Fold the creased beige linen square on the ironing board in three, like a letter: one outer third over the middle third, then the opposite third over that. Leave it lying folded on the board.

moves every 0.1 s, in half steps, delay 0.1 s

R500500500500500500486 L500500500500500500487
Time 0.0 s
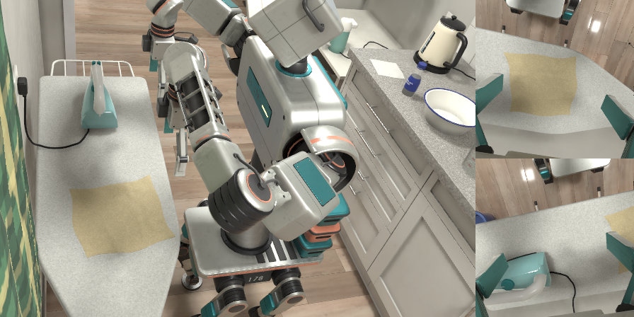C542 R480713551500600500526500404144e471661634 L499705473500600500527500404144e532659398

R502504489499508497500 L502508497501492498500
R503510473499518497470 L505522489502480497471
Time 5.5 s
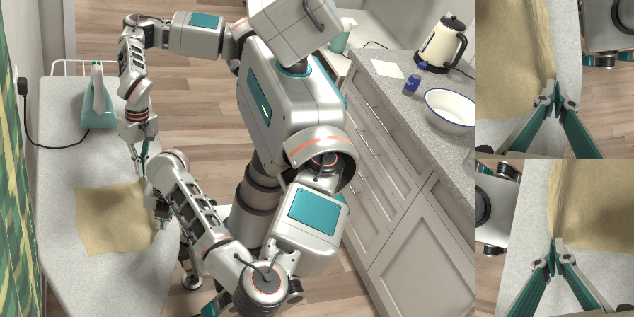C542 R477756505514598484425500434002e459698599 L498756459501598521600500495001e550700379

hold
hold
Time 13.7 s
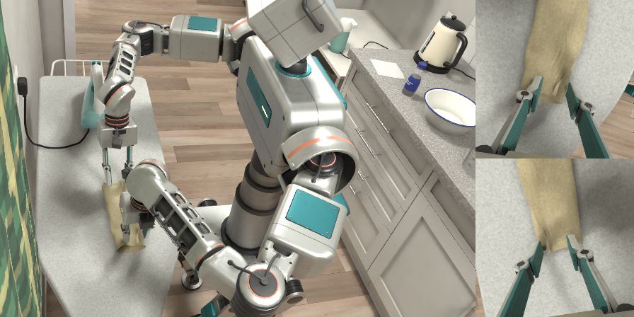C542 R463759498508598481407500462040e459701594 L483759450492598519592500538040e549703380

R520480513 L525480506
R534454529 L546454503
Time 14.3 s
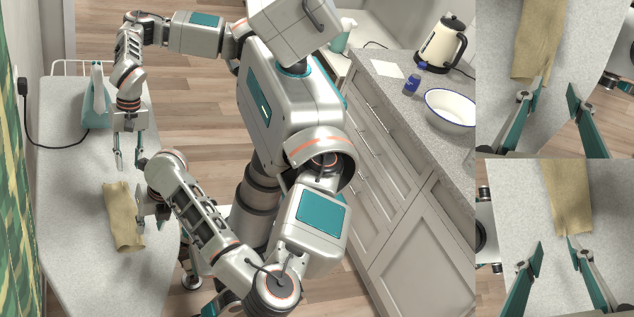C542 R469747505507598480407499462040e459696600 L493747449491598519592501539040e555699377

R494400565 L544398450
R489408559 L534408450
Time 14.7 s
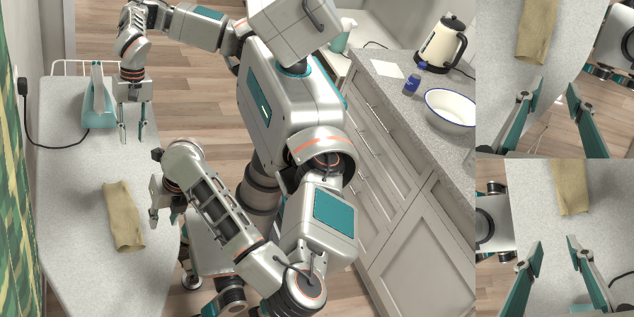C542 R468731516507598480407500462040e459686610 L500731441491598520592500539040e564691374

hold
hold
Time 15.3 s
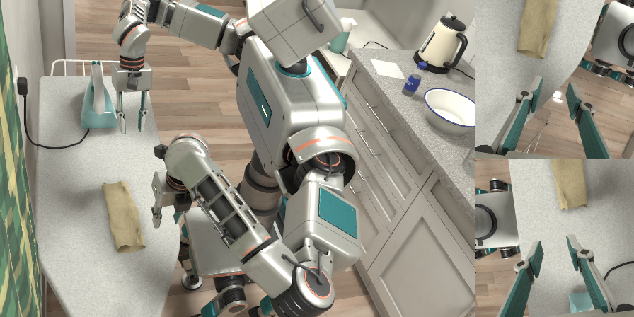C542 R468726519508598481407500462040e460682613 L501726439492598519592500538040e567689373

hold
hold
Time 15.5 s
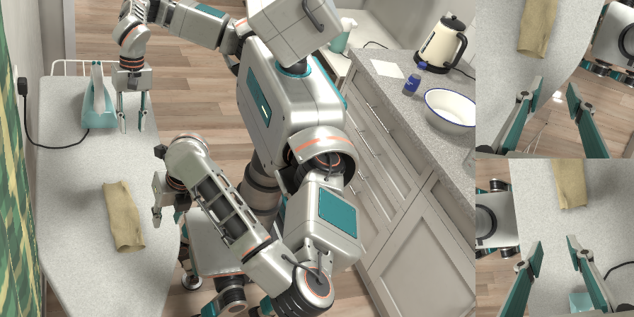C542 R468727519508598481407500462040e460682613 L501726439492598519592500539040e567689373

hold
hold
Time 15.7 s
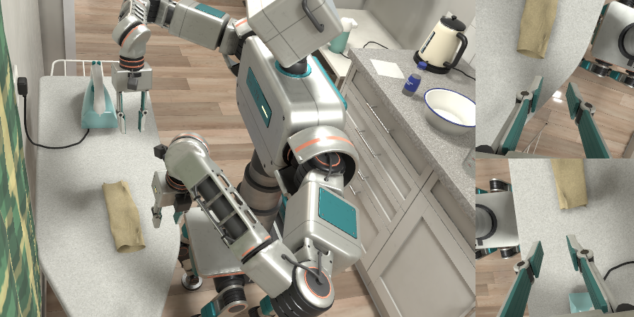C542 R468727519508598481407500462040e460682613 L501726439492598519592500539040e567689373

done
